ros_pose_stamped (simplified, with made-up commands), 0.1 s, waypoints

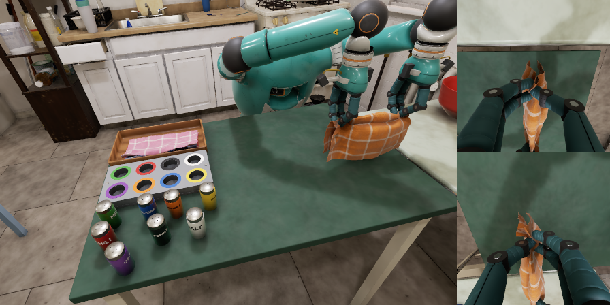R 588 -48 146, 0 -1 -100, -100 7 0, 0, tips 0 -5 146, 12 5 147, -12 5 148. L 601 122 146, 0 -1 -100, 100 -6 0, 0, tips 0 3 140, 12 -7 144, -12 -8 144. Base. Camera 1061 -429 480, -78 13 -61, 21 98 -6
right_pose: {position: {x: 0.5875, y: -0.0478, z: 0.1456}, orientation: {x: 0.683, y: -0.730, z: 0.002, w: 0.002}}
right_gripper: {position: 0.0000}
right_thumb: {thumb_x: 0.0000, thumb_y: -0.0053, thumb_z: 0.1461}
right_index: {index_x: 0.0115, index_y: 0.0053, index_z: 0.1471}
right_middle: {middle_x: -0.0115, middle_y: 0.0053, middle_z: 0.1476}
left_pose: {position: {x: 0.6010, y: 0.1224, z: 0.1457}, orientation: {x: 0.729, y: 0.684, z: -0.001, w: 0.003}}
left_gripper: {position: 0.0000}
left_thumb: {thumb_x: 0.0000, thumb_y: 0.0032, thumb_z: 0.1403}
left_index: {index_x: 0.0115, index_y: -0.0074, index_z: 0.1444}
left_middle: {middle_x: -0.0115, middle_y: -0.0078, middle_z: 0.1445}
base: {forward: 0.0000, left: 0.0000, turn_left: 0.000}

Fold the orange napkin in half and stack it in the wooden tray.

right_pose: {position: {x: 0.5875, y: -0.0481, z: 0.1455}, orientation: {x: 0.683, y: -0.730, z: 0.002, w: 0.002}}
right_thumb: {thumb_x: 0.0000, thumb_y: 0.0264, thumb_z: 0.1246}
right_index: {index_x: 0.0115, index_y: -0.0191, index_z: 0.1326}
right_middle: {middle_x: -0.0115, middle_y: -0.0221, middle_z: 0.1319}
left_pose: {position: {x: 0.6016, y: 0.1226, z: 0.1450}, orientation: {x: 0.729, y: 0.685, z: -0.001, w: 0.003}}
left_thumb: {thumb_x: 0.0000, thumb_y: -0.0147, thumb_z: 0.1292}
left_index: {index_x: 0.0115, index_y: 0.0107, index_z: 0.1352}
left_middle: {middle_x: -0.0115, middle_y: 0.0106, middle_z: 0.1346}
base: {forward: -0.0001, left: -0.0002, turn_left: 0.000}
